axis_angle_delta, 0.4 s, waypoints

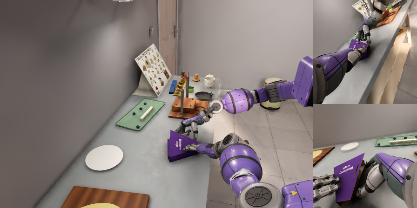R 499 -352 22, 23 66 -71, 94 -33 0, 57, tips 15 -2 124, 15 96 126, 6 43 74, -10 41 66. L 410 -210 13, 8 -9 -99, -70 71 -12, 28, tips 56 -104 75, 27 -141 100, 4 -151 104, -17 -144 97. Base. Camera 520 534 703, 11 -87 -48, -99 -10 -3

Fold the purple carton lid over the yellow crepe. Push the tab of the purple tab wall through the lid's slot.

right position: 0.1 0.1 0.1; gripper: 5.6; thumb: 0.0 0.1 0.0; index: 0.0 0.0 0.0; middle: 0.0 0.0 0.1; ring: 0.0 0.0 0.0
left position: -0.1 0.2 -0.5; rotation: 0.76 0.65 -0.01 2.9; gripper: 2.7; thumb: 0.1 0.0 0.0; index: 0.0 -0.3 -0.4; middle: 0.0 0.1 0.1; ring: 0.0 0.0 0.1
base: 0.0 0.0 0.0
